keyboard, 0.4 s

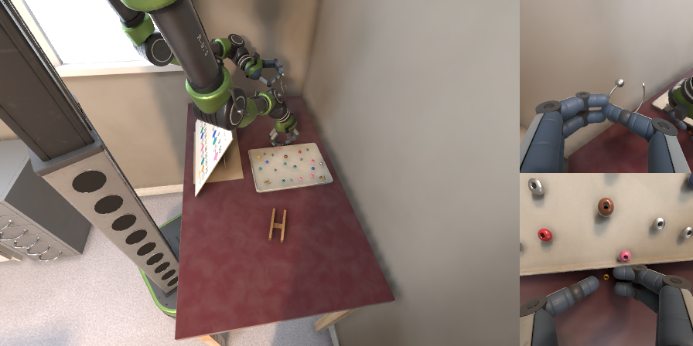R 118 728 771, 0 100 0, -99 0 -17, 18, tips 0 -18 129, 12 17 131, -12 17 130. L 102 501 935, 97 14 -20, -24 47 -85, 0, tips 0 3 128, 12 -6 131, -12 -6 131. Base. Camera 732, 2 77 64, 100 -2 0

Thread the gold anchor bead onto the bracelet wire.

R> a1 f1 w4 x4 thumb 0 1 -1 index 0 -3 -1
